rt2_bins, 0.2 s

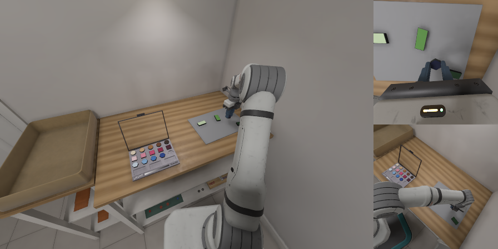R 641 -193 863, 1 0 -100, 46 -89 0, 26. Base. Camera 6 142 1408, 72 -7 -69, -9 -100 0

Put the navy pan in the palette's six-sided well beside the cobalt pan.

0 110 160 134 128 128 135 205 128 128 128
